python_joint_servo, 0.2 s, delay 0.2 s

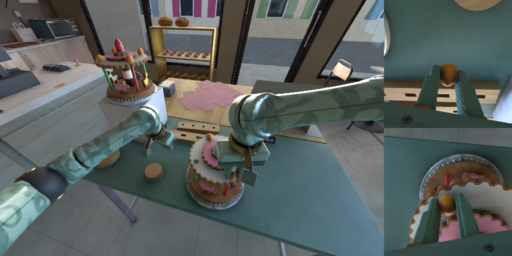R joints 114 35 -103 126 126 -95 115, 377 -117 178, 1 0 -100, -4 100 0, 21. L joints 64 26 -57 95 84 -105 57, 566 104 83, 29 -18 -94, 51 86 -1, 21. Torso joints 293. Base. Head 0 41. Camera 169 0 536, 75 0 -66, 0 -100 0
right.servo_j([1.995, 0.618, -1.803, 2.204, 2.193, -1.656, 2.010])
right.gripper.move(0.021)
left.servo_j([1.112, 0.459, -1.001, 1.659, 1.468, -1.839, 0.999])
left.gripper.move(0.021)
torso.move(0.293)
base.move(0.000, 0.000, 0.000)
head.move(-0.002, 0.719)

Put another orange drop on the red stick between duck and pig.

right.servo_j([1.987, 0.617, -1.806, 2.203, 2.180, -1.652, 2.008])
right.gripper.move(0.019)
left.gripper.move(0.019)
